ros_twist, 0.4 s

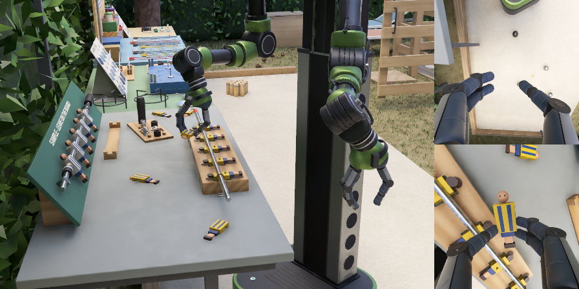R 402 -164 940, 26 -13 -96, 55 -80 26, 26, tips 0 -22 145, 12 22 146, -12 21 146. L 382 539 935, 0 0 -100, -87 50 0, 41, tips 0 30 146, 12 -29 147, -12 -29 146. Base. Camera 1356 1241 1514, -57 -75 -35, -79 61 -3

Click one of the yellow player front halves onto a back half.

right_twist: {linear: {x: -0.097, y: 0.049, z: 0.006}, angular: {x: 0.36, y: 0.24, z: -1.59}}
right_gripper: {position: 0.011}
right_thumb: {thumb_x: 0.000, thumb_y: 0.000, thumb_z: 0.000}
right_index: {index_x: 0.000, index_y: 0.000, index_z: 0.000}
right_middle: {middle_x: 0.000, middle_y: 0.000, middle_z: 0.000}
left_twist: {linear: {x: 0.000, y: 0.000, z: 0.000}, angular: {x: 0.00, y: 0.00, z: 0.00}}
left_gripper: {position: 0.042}
left_thumb: {thumb_x: 0.000, thumb_y: 0.000, thumb_z: 0.000}
left_index: {index_x: 0.000, index_y: 0.000, index_z: 0.000}
left_middle: {middle_x: 0.000, middle_y: 0.000, middle_z: 0.000}
cmd_vel: {linear: {x: 0.000, y: 0.000}, angular: {z: 0.000}}
